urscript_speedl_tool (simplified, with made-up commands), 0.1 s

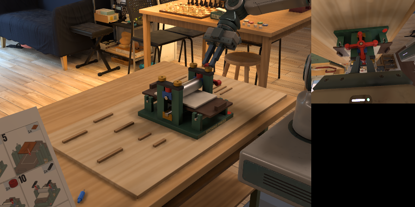R 173 445 1273, -47 71 -52, 74 0 -67, 17. Base. Camera 615, -1 42 91, 100 2 0

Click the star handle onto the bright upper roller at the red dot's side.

speedl(in_tool([0.003, 0.003, -0.002, 0.00, 0.00, 0.00]), a=5)
rq_move(255)
set_base([0.000, 0.000, 0.00])
